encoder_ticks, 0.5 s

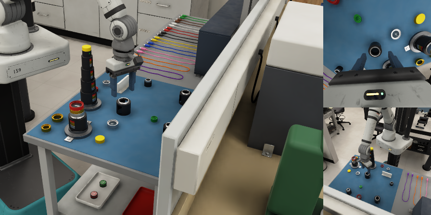R joints -17 35 109 -1 36 22, 547 149 97, 0 -1 -100, -7 -100 1, 65. Torso joints 544. Base. Camera 1400 -607 732, -56 64 -52, 72 69 6
1852,2448,3287,2039,2459,2296,65,544,0,0,2048

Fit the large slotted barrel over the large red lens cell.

1841,2480,3295,2043,2416,2304,65,544,0,0,2048
